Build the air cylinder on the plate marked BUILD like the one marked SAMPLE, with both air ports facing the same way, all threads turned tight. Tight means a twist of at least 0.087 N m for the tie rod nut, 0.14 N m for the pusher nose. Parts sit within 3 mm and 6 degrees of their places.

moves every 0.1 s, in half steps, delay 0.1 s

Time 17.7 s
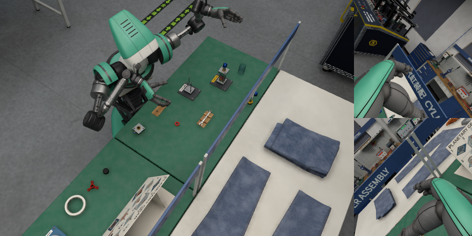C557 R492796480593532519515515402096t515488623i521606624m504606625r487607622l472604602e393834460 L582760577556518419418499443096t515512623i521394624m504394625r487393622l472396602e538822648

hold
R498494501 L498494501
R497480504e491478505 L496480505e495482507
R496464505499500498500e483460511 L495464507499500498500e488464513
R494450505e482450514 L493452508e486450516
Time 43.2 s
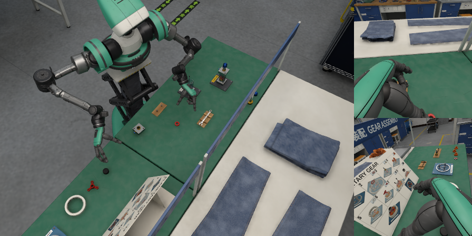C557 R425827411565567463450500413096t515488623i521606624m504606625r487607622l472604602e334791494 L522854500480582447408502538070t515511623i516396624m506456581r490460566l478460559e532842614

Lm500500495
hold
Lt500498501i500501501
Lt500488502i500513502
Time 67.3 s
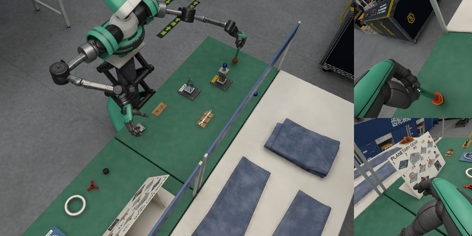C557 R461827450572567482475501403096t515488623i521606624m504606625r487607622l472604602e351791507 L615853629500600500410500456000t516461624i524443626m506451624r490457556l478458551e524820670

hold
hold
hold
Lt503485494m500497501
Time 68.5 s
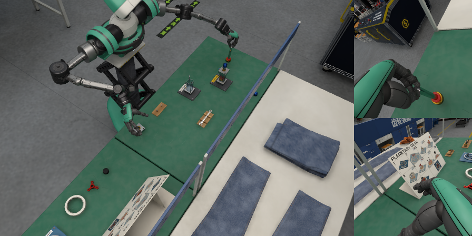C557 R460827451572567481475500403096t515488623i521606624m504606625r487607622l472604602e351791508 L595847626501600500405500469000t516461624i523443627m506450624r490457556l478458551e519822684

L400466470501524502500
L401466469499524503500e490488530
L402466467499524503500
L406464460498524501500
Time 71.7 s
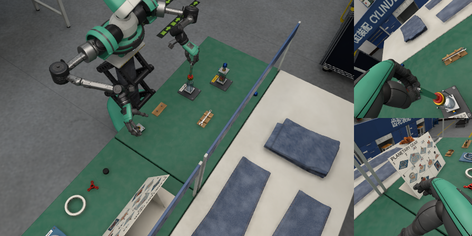C557 R460827451572567481475500403096t515488623i521606624m504606625r487607622l472604602e351791508 L529824561507600500412506547000t515461624i523443627m506450624r490457556l478458551e528806651

L499524503
L498522501
hold
hold
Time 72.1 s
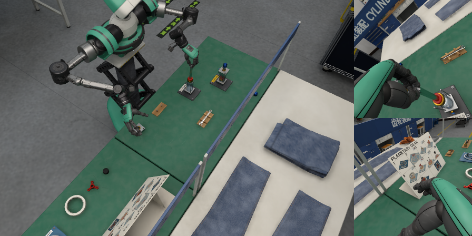C557 R460827451572567481475500403096t515488623i521606624m504606625r487607622l472604602e351791508 L529829561507600500412506547000t515461624i523443627m506450624r490457556l478458551e528808652

hold
hold
hold
hold
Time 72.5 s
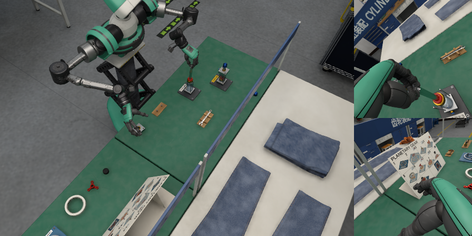C557 R460827451572567481475500403096t515488623i521606624m504606625r487607622l472604602e351791508 L529829561507600500412506547000t515461624i523443627m506450624r490457556l478458551e528808652

hold
L501502502
L504508503
L504508503
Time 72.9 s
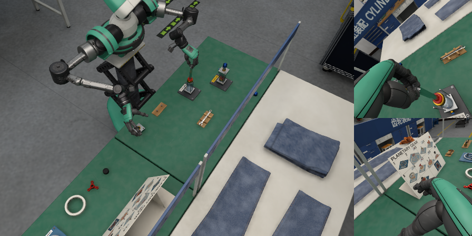C557 R460827451572567481475500403096t515488623i521606624m504606625r487607622l472604602e351791508 L529830561507600500412506547000t515461624i523443627m506450624r490457556l478458551e528808652

L501504502
L500502500
L500504500
L500508500
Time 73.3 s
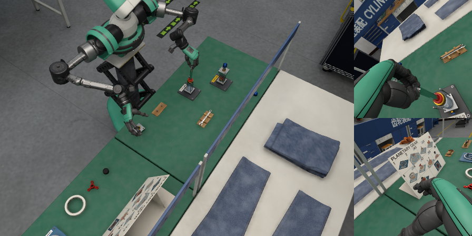C557 R460827451572567481475500403096t515488623i521606624m504606625r487607622l472604602e351791508 L529831561507600500412507547000t515461624i523443626m506450624r490457556l478458551e528809653

L498510501
hold
L500506500t504487495i498515494
hold
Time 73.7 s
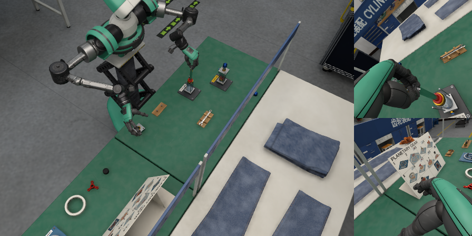C557 R460827451572567481475500403096t515488623i521606624m504606625r487607622l472604602e351791508 L529832561508600499412507547000t515461624i523443626m506450623r490457556l478458551e528810653

Li497516493
hold
L498508501
L498512501t502485494i496510496m500503498
L498516501
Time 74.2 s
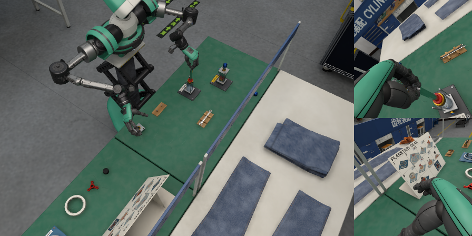C557 R460827451572567481475500403096t515488623i521606624m504606625r487607622l472604602e351791508 L529833561508600499412507547000t515460624i526444626m506450623r490457556l478458551e527810653

L498518501
L498520501503500501500
L498520501
hold
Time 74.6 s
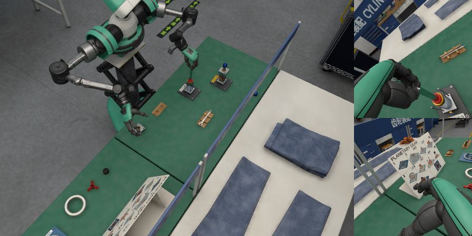C557 R460826451572567481475500403096t515488623i521606624m504606625r487607622l472604602e351791508 L529834561508600499412507547000t515459623i525443626m506451622r490457556l478458551e527811653

hold
hold
L499524503
L499538503e499508507
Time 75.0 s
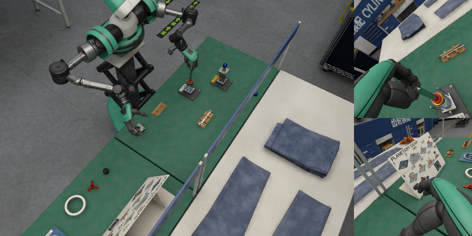C557 R460826451572567481475500403096t515488623i521606624m504606625r487607622l472604602e351791508 L529835561508600499412507547000t515459623i525443626m506451622r490457556l478458551e527811653

L501544502
L501542502
L501542502
L501544502
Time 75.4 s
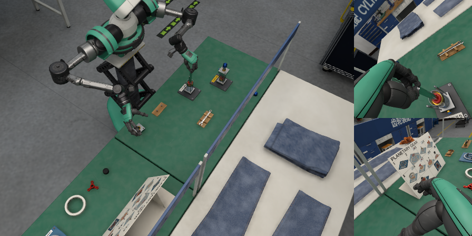C557 R460827451572567481475500403096t515488623i521606624m504606625r487607622l472604602e351791508 L529840561508600499412507547000t514459623i525443626m506451622r490457556l478458551e527813654

L501544502
L499542503
L499538503
L499532503
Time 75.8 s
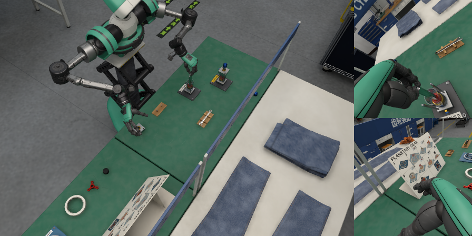C557 R460826451572567481475500403096t515488623i521606624m504606625r487607622l472604602e351791508 L529848561508600499412507547000t514459623i525443626m506451622r490457556l478458551e526816655

L501530502
L501528502
L499522503
Lt503487495i497512496m500501500
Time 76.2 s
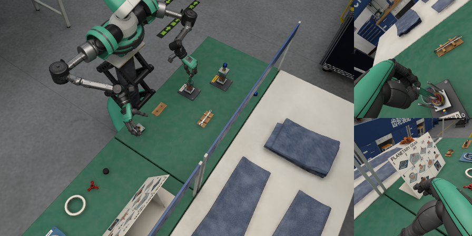C557 R460826451572567481475500403096t515488623i521606624m504606625r487607622l472604602e351791508 L529850561508600499412508547000t514459623i525443626m506452622r490457556l478458551e526817655

hold
hold
L499510503501500502500t502493498i498506498
L499500503500500500500t500499500i500499500m500499500
L498498501t500501500i499499500
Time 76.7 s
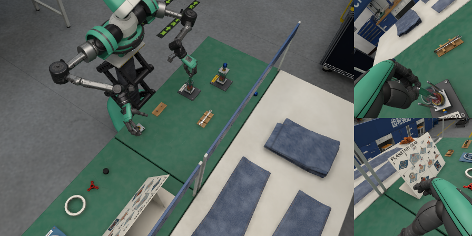C557 R460827451572567481475500403096t515488623i521606624m504606625r487607622l472604602e351791508 L528850561508600498412508547000t514460623i526443626m506451623r490457556l478458551e526817656

Lt500502500i499498500m500498500
Lt500502500i499498500m500498500
L500498500t500503500i500498500m500497500
L500488500t500509500i500492498m500487501r500500503l500501503
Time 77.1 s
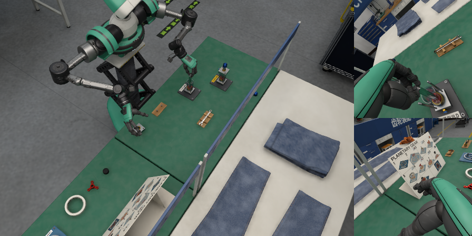C557 R460826451572567481475500403096t515488623i521606624m504606625r487607622l472604602e351791508 L528850561508600499412508547003t514462623i525440627m506449622r490457556l478458551e526817656

L500476500t500513500i500487498m500479502r500501504
L500468500t500511501i498491499m500478502r500502507l501502506e504480495
L500466500i498497501m500490502l500501503
L500468500i499501501m500500501r499500503
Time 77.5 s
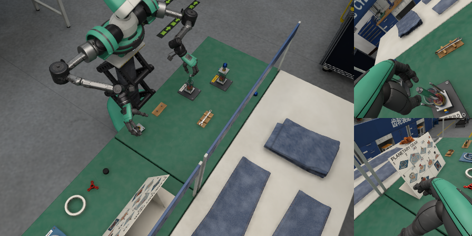C557 R460826451572567481475500403096t515488623i521606624m504606625r487607622l472604602e351791508 L528845561509600499412508547031t514474624i524429625m506428624r490459562l478460555e527814655

L498474501t501501500i500502500r500500502l500500502
L500484500r500500502
L500494500
Lr500500502l501500502
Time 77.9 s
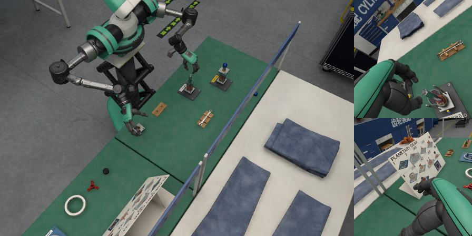C557 R460827451572567481475500403096t515488623i521606624m504606625r487607622l472604602e351791508 L528840561508600499412508547030t515476624i524431625m506430625r490459565l478460558e527813654

Lr500501501
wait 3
L502500499
hold
L500500500
hold
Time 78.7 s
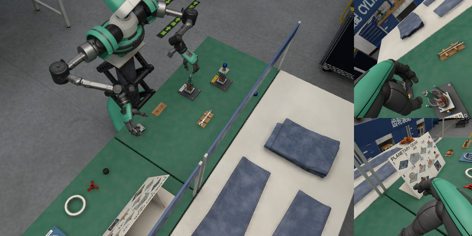C557 R460827451572567481475500403096t515488623i521606624m504606625r487607622l472604602e351791508 L528840561508600499412508547030t515476624i524431625m506430625r490460566l479460559e527813654

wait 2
Ri501500500r500492501l500499501
Ri502500500m501500500r500462496l502480507
Rm502500500r502437471l505448498
Ri502500500m502500500r502446450l507437471
Rr502473451l505458452
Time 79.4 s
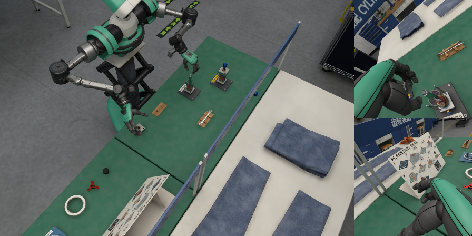C557 R460827451572567481475500403096t515488623i523606624m505606625r488554607l475567607e351791508 L528840561508600499412508547030t515476624i524431625m506430625r490460566l479460559e527813654

Rr501495472
Rl500500482
hold
Rr500500498l501500498
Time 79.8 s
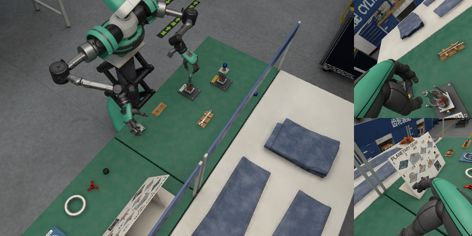C557 R460827451572567481475500403096t515488623i524605624m506606625r490540567l478539561e351791508 L528840561508600499412508547030t515476624i524431625m506430625r490460566l479460559e527813654

R501500502502500499500
R505502504505500497500r500500499
R506504508509500495500
R510506511513498491500
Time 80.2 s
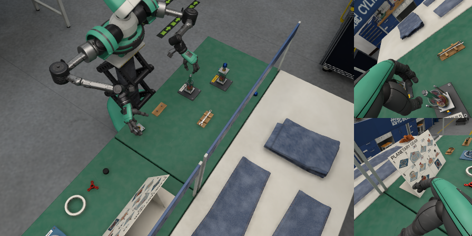C557 R461827452573566484475504403096t515488623i524605624m506606625r490540566l479539560e351791507 L528840561508600499412508547030t515476624i524431625m506430625r490460566l479460559e527813654

R514508515517498489500
R516508519520500487500
R520508521526500485500
R522506525529498481500
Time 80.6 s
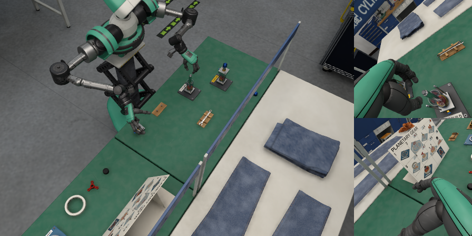C557 R464829455578562493476519405096t515488623i524605624m506606625r490540566l479539560e351792507 L528840561508600499412508547030t515476624i524431625m506430625r490460566l479460559e527813654

R524504526532498479500
R528502528536500477500
R532496533539500476500
R532492533542502472500
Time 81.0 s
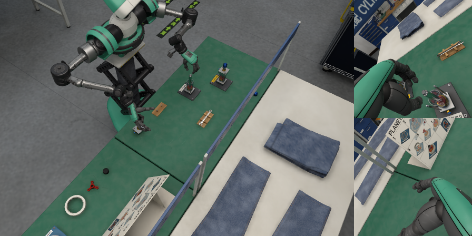C557 R471829462588548507482546413096t515488623i524605624m506606625r490540566l479539560e352793506 L528840561508600499412508547030t515476624i524431625m506430625r490460566l479460559e527813654

R532486533545504470500
R535480534549504468500
R538470530550504466500
R535464525553506464500
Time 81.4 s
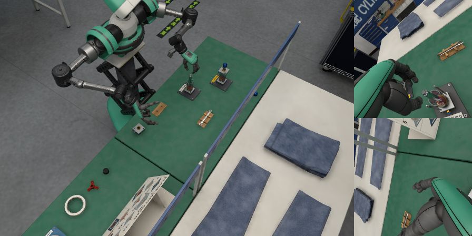C557 R479825469596521517494576435096t515488623i524605624m506606625r490540566l479539560e354794505 L528840561508600499412508547030t515476624i524431625m506430625r490460566l479460559e527813654

R535456520557510462500
R533450512561512460500
R530446505563512461500
R528442497565514460500
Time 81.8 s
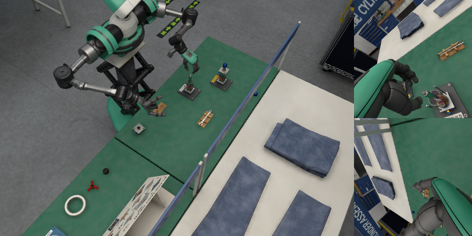C557 R486813473598486511516595473096t515488623i524605624m506606625r490540566l479539560e356796504 L528840561508600499412508547030t515476624i524431625m506430625r490460566l479460559e527813654

R524440486567518459500
R520444477570520460500
R514448466570520462500
R510452457573522463500
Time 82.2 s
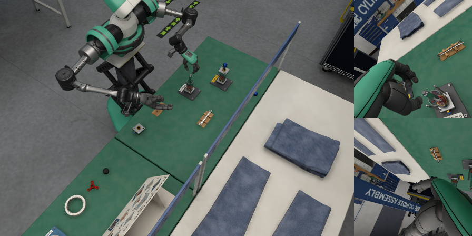C557 R491800468589458482544588518096t515488623i524605624m506606625r490540566l479539560e358798503 L528840561508600499412508547030t515476624i524431625m506430625r490460566l479460559e527813654

R506460450577524466500e514502493 Le501500502
R501472445578526467500
R498480438580526468500
R498500438583526469500
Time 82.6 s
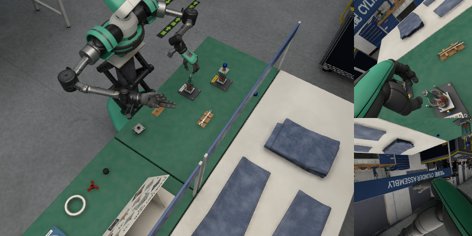C557 R491792454571459442570552548096t515488623i524605624m506606625r490540566l479539560e361799501 L528840561508600499412508547030t515476624i524431625m506430625r490460566l479460559e527813654

R513518428587536472500
R532546426594548477500e564510476
R543568440596552485500e579510475
R545594468595550497500e586502479
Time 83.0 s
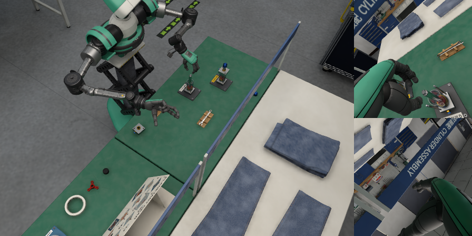C557 R493800437542499409591502542096t515488623i524605624m506606625r490540566l479539560e370801498 L528840561509600499412508547030t515476624i524431625m506430625r490460566l479460559e527813654

R539592498590550506500e590488483
R511594512580550520500e578480490
R458592497563550540500e554474495
R413586488555544555500e533472499
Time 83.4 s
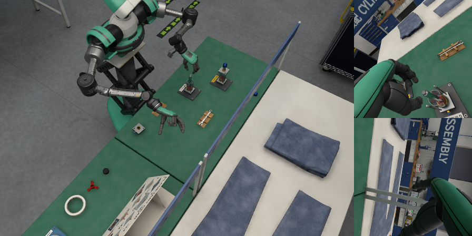C557 R496824436505558419600496502096t515488623i524605624m506606625r490540566l479539560e388799494 L529840561508600499412508547030t515476624i524431625m506430625r490460566l479460559e527813654

R395572502555534560500e527472500
R396548526557526559500e523472502
R402526545559520555500e528466502
R408506553561510550500e520470503
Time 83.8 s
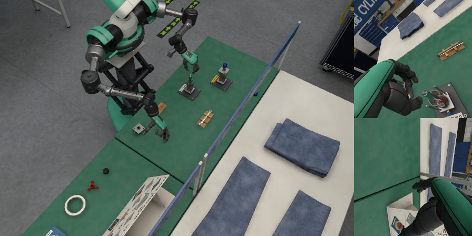C557 R473839440458577452590541486096t515488623i524605624m506606625r490540566l479539560e394793494 L528840561508600499412508547030t515476624i524431625m506430625r490460566l479460559e527813654

R412496543561496536500e504482503
R414496530560484521500e491492500
R422490524560478508500e487494500
R440484528557476498500e487492502
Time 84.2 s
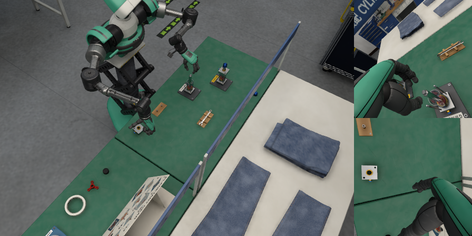C557 R452838451441580488578560520096t515488623i524605624m506606625r490540566l479539560e394789495 L528840561508600499412508547030t515476624i524431625m506430625r490460566l479460559e527813654

R475480544553480493500e504498500
R504478556548482489500e513498500
R517476556544484489500e520502499
R518470549540484486500e517496503
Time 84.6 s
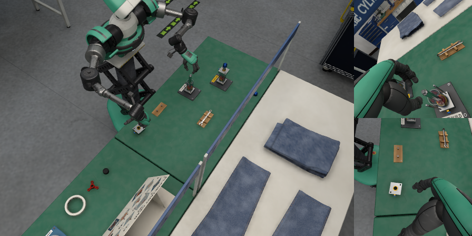C557 R450834461447584508576544548096t515488623i524605624m506606625r490540566l479539560e394788495 L528840561508600499412508547030t515476624i524431625m506430625r490460566l479460559e527813654

R514474545536484486500e516498501
R511468539533486485500e513494503
R508474534529488487500
R509474527526490489500
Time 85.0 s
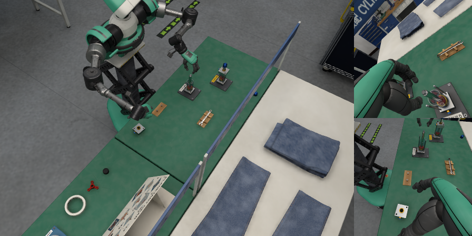C557 R453827472455585526573519566096t515488623i524605624m506606625r490540566l479539560e398787495 L528840561509600499412508547030t515476624i524431625m506430625r490460566l479460559e527812654

R509478522521490489500
R506480517518492491500e508494503
R503482514514494493500e505492502
R503484510511496495500
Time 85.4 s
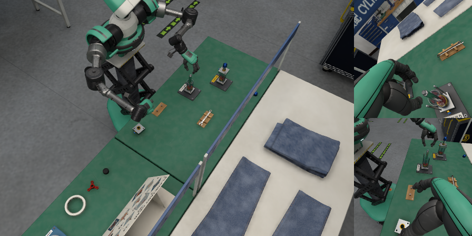C557 R455823476458584534569505572096t515488623i524605624m506606625r490540566l479539560e400787495 L529840561508600499412508547030t515476624i524431625m506430625r490460566l479460559e527812654

R501490506507496496500
R502494504
hold
hold
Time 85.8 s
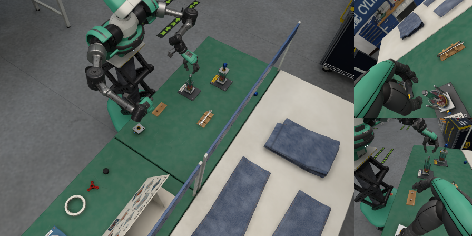C557 R455822477460584537568500574096t515488623i524605624m506606625r490540566l479539560e401787495 L528840561508600499412508547030t515476624i524431625m506430625r490460566l479460559e527813654

R498518501t500501500i500497501m500499500 L510498515496494502500
R498538501t500506501i500492501m500493500 L522494529491488505500
R500558500t500512501m500488500 L533492544488484506500
R500572500t500508501i500495500m500489500 L543490554485480505500
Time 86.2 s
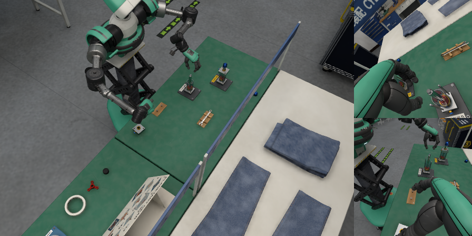C557 R455829477459584537568500574090t515494624i524598626m506600625r490540566l479539560e400790495 L533839566506600494409508540030t515476624i524431625m506430625r490460566l479460559e527813661

R498588501t500505500i500496500m500495500 L550490564483476506500
R501600502501500497500t500504500m500498500e504530498 L552488568480474510500e488490582
R501604502t500514501i499493501m500494500r500500498l500500498 L553488569479472508500e484486582
R500604500t500503500i500499500m500499500r500501500l500500499 L556486570479472508500e478486581
